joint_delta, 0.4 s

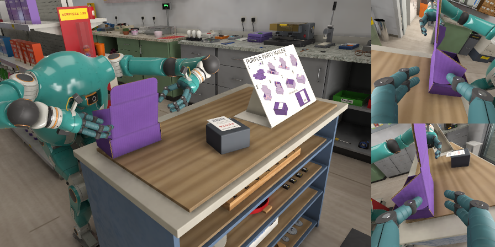R joints 98 78 -52 75 146 -74 33, 608 -199 159, 5 88 -47, 97 -16 -20, 43, tips 0 -30 145, 12 30 146, -12 30 146. L joints 113 47 -52 45 137 -91 26, 638 56 163, -24 -85 -47, -97 16 19, 53, tips 0 35 146, 12 -34 146, -12 -35 146. Torso joints 314. Base. Camera 1350 -628 513, -62 68 -41, 75 66 -5

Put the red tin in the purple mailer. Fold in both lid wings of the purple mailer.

R501494504526488527524503t500497500i500501500m500500500 L494493500574496557545462t500473492i500521496m500522496 B500500500
